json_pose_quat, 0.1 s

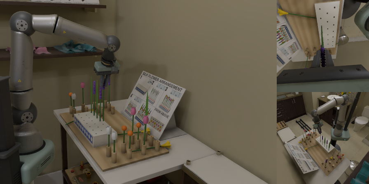R 285 -279 289, 27 26 -93, -69 72 0, 13. Camera -920 -733 670, 93 21 -31, 24 -97 4
{"arm": {"position": [0.285, -0.279, 0.289], "rotation": [0.176, -0.368, 0.910, 0.072], "gripper": 0.013}}

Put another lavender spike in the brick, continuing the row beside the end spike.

{"arm": {"position": [0.286, -0.278, 0.280], "gripper": 0.011}}
